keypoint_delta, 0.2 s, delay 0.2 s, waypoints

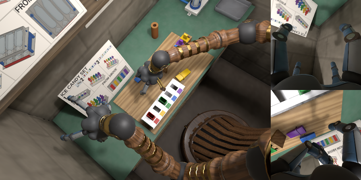R -67 1065 404, -32 95 1, -92 -31 23, 0, tips 0 35 114, 70 0 179, 0 -8 138, -69 0 179. L -299 788 135, -68 71 20, 41 59 -69, 195, tips 0 110 179, 110 0 179, 0 -110 179, -110 0 179. Base. Camera 1211, -11 94 31, 99 11 0

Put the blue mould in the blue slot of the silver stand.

R485529528501499530506498539t500500507i500500500m500493490r500500500 L499500500502500499501501499 B500500500
